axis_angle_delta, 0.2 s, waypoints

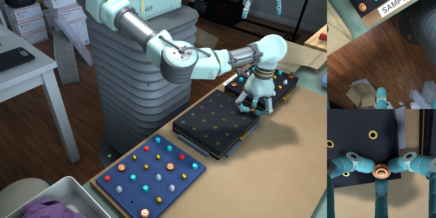R 533 39 64, 0 0 -100, 65 76 0, 20, tips 0 -18 132, 16 9 132, -15 9 132. L 343 296 304, 0 0 -100, 0 -100 0, 142, tips 0 82 147, 71 -41 147, -71 -41 147. Base. Camera 796 -679 661, -53 55 -64, 72 70 1

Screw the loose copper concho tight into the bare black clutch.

right position: 0.0 0.0 0.1; rotation: 0.02 -0.02 1.00 13.5; gripper: 2.3; thumb: 0.0 -0.2 0.0; index: 0.2 0.1 0.0; middle: -0.2 0.1 0.0
left position: 0.0 0.0 0.0; rotation: 0.63 -0.78 -0.02 0.1
base: 0.0 0.0 0.0
